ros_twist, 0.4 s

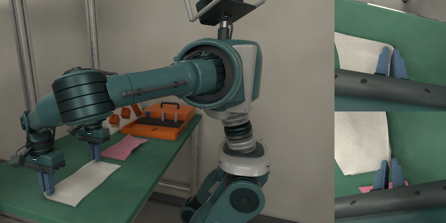R 462 164 20, -1 1 -100, 100 -3 -1, 8. L 465 380 20, -1 0 -100, 100 -2 -1, 8. Base. Camera -37 785 389, 31 -92 -24, -95 -32 0

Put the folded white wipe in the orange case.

right_twist: {linear: {x: 0.028, y: 0.000, z: 0.007}, angular: {x: 0.00, y: 0.00, z: 0.00}}
right_gripper: {position: 0.030}
left_twist: {linear: {x: 0.029, y: -0.001, z: 0.009}, angular: {x: 0.00, y: 0.00, z: 0.00}}
left_gripper: {position: 0.030}
cmd_vel: {linear: {x: 0.000, y: 0.000}, angular: {z: 0.000}}
